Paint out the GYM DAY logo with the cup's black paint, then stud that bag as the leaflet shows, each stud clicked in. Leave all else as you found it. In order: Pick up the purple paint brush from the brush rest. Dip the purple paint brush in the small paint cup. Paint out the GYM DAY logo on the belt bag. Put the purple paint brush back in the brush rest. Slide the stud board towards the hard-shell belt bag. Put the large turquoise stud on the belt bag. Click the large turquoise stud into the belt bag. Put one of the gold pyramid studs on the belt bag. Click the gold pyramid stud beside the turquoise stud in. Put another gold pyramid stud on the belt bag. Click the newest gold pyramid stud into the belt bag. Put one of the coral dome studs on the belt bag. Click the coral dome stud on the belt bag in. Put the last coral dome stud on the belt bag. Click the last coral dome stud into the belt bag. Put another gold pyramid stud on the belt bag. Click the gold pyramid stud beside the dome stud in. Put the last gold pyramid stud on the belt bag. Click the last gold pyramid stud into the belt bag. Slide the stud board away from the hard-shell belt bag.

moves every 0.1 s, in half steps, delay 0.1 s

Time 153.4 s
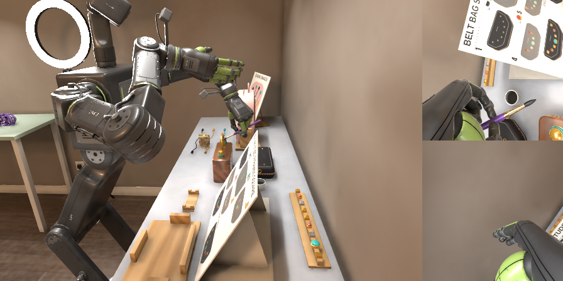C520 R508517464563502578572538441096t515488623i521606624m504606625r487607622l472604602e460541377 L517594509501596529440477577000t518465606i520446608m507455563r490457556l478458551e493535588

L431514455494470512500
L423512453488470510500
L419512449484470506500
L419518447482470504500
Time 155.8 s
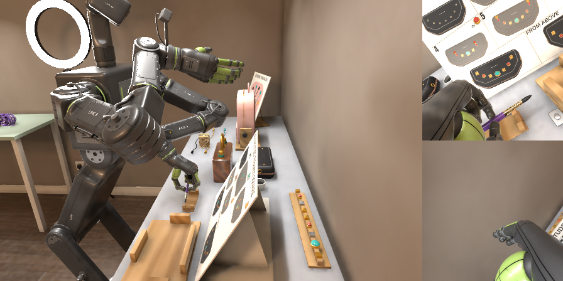C520 R508517463563502578572538441096t515488623i521606624m504606625r487607622l472604602e460542377 L470629471501599488401503514000t519465607i519446608m507455563r490457556l478458551e499576534

hold
L500512502498504500500
L504524500496510500500
L504528500494512502500
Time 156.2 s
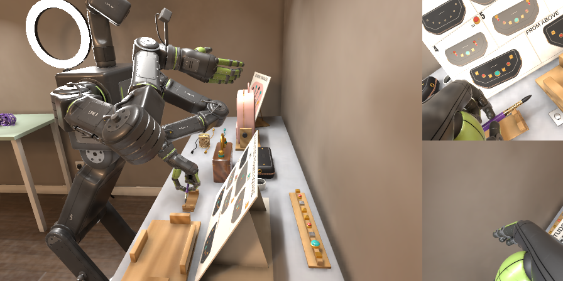C520 R508517463563502578572538441096t515488623i521606624m504606625r487607622l472604602e460542377 L471631471501599487401503516000t519465607i519446608m507455563r490457556l478458551e499576536

L504528500494512502500
L502524502498508500500t500493497i502508495e502498510
L498518502
L498516500
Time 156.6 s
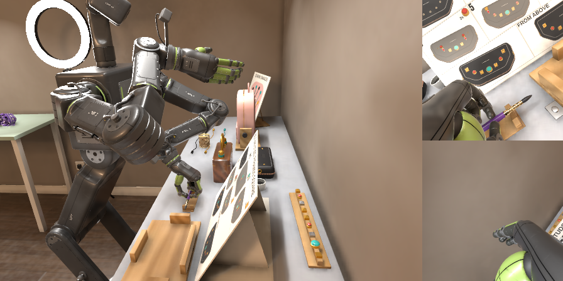C520 R508517464563502578572538441096t515488623i521606624m504606625r487607622l472604602e460542377 L471637471499599485403502523000t519465607i520446608m507455563r490457556l478458551e499576538

L498516500e494514510
Le494512512
L500502502498500500500
hold
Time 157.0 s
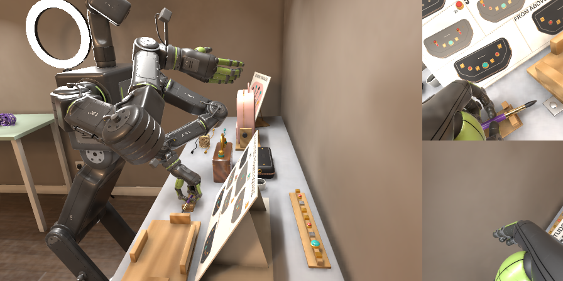C520 R508517463563502578572538441096t515488623i521606624m504606625r487607622l472604602e460542377 L471640470499599485403502523000t519465607i521446608m507455563r490457556l478458551e498578539

hold
L498498502t500495498i500507496
Lt500498500i500502499
Lt500501500i500499500
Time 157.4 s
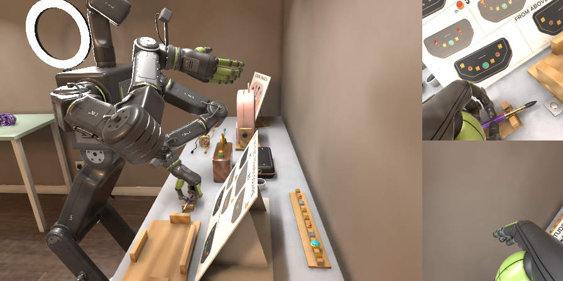C520 R508517463563502578572538441096t515488623i521606624m504606625r487607622l472604602e460542377 L471640471499599484403502523000t518465607i520446608m507455563r490457556l478458551e498578540

Lt500503500i500497500
Lt500505499i500495499
Lt500510500i499487499m500501505r500501502l501502503
Lt499506501i498490500m500502507r500502506l500501503
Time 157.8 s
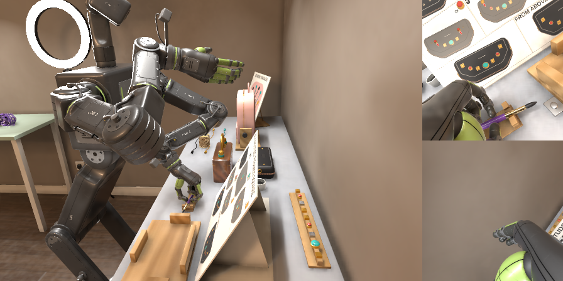C520 R508517463563502578572538441096t515488623i521606624m504606625r487607622l472604602e460542377 L471640471499599484403502523006t518469607i521441608m507455563r490457556l478458551e498578540

Lt499502500i498495500m500502507r500501505l500501504
Li498500500m500500506l500501502
Lt500499499m500500504r500500502l500500502
L498494502m500499503r500500502l501502503
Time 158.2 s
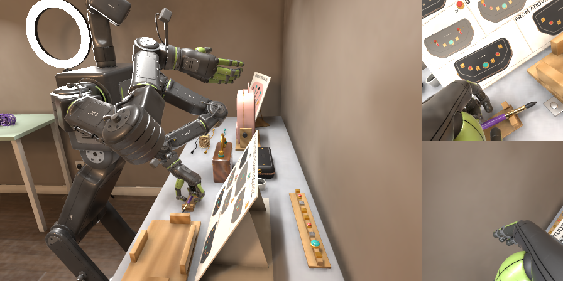C520 R508517463563502578572538441096t515488623i521606624m504606625r487607622l472604602e460542377 L471640471499599484403502523013t517473607i518434608m507457572r490459562l478460555e498578540

L498478502r500500502
L498458502500502500500r500500502l501501503
L502448506502504502500
L506446514502510508500r500501501
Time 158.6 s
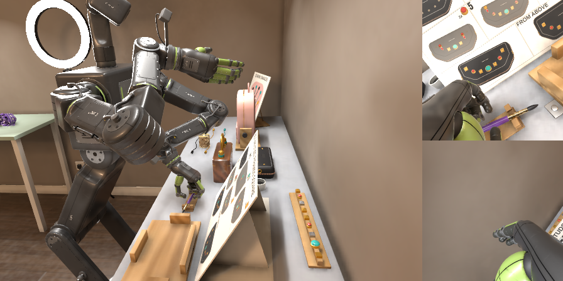C520 R508517463563502578572538441096t515488623i521606624m504606625r487607622l472604602e460542377 L471634471498599484403502524013t518473606i518434608m507456574r490459565l479461559e500575540

L514446528504520516500r500501501e527434560
L523448542506528522500e525412590
L527450550506534526500e511404608
L525450552506536528500
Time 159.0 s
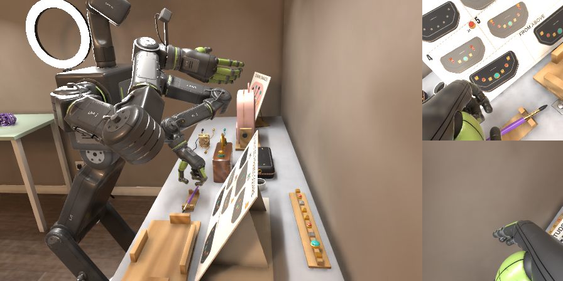C520 R508517463563502578572538441096t515488623i521606624m504606625r487607622l472604602e460542377 L474625476487599489407491536013t518473606i518434608m507456574r490460566l479461560e504564552

L525448552506534528500
L525446552504532524500
L523448556502530520500
L521452562502528516500
